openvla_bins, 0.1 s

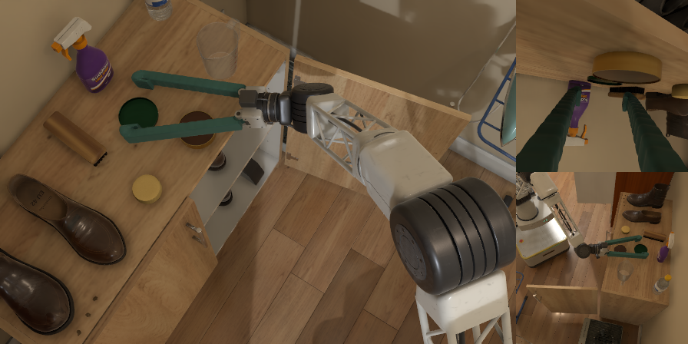R -279 -151 1305, -96 -4 27, -13 93 -33, 110. Camera 2045, -1 -34 -94

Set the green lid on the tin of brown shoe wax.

127 130 133 129 127 129 148
